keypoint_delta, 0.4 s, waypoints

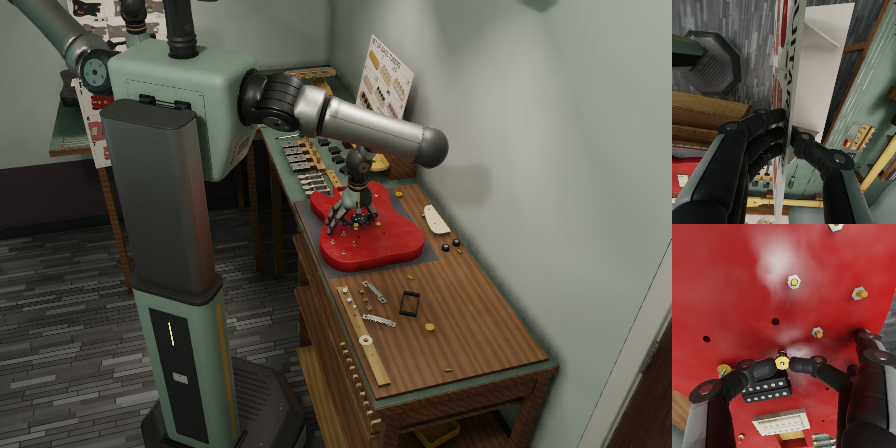R 83 1053 1452, 0 100 5, -99 0 -10, 12, tips 0 -17 129, 23 82 143, 0 12 131, -23 82 142. L -600 721 1793, -3 100 7, -42 -8 91, 0, tips 0 9 144, 23 -6 146, 0 -6 146, -23 -6 146. Base. Camera 1122, 1 59 81, 100 -2 0

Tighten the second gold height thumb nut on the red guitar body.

R500502500488501498511501501t500501499i500500500m500498499r500500501 L500499500500500499500500499t500479489i500514493m500515492r500514493 B500500500
